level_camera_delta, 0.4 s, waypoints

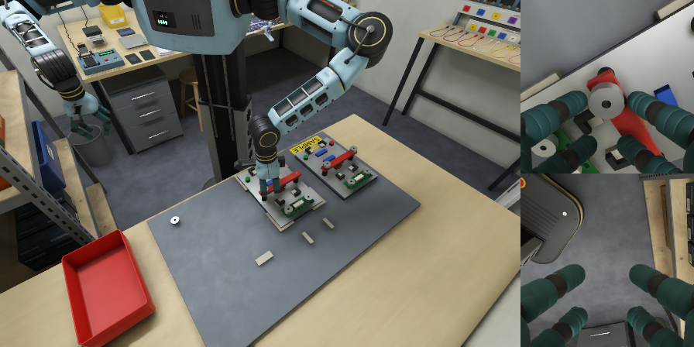R -525 524 656, -3 100 9, -93 0 -37, 31, tips 19 -23 131, 19 24 131, -19 24 131, -19 -23 131. L 25 628 502, 9 100 1, -7 0 100, 28, tips 19 22 130, 19 -22 131, -19 -15 128, -19 15 129. Base. Camera 716, -1 75 66, 100 1 0

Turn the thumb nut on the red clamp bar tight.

R500500500500500500501t500499500i500500500m500500500r500501500 L491500514500382500501t500500501i500500500m500493502r500507503 B500500500
